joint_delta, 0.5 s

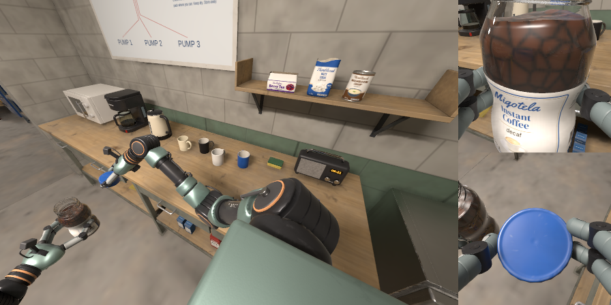R joints 36 13 90 38 -80 63, 711 -219 258, 67 42 -62, 54 -84 1, 57, tips 0 -38 145, 12 35 147, -12 37 146. L joints 44 -9 37 82 -58 -13, 717 -70 162, 41 -91 -10, -91 -40 -10, 65, tips 0 41 145, 12 -41 146, -12 -41 146. Torso joints 803. Camera 99 -78 699, 38 -70 -60, -88 -48 0

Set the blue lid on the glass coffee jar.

R522437561453428528485t500533490i500468491m500474494 L499499506494504496485t500465490i500529494m500529494
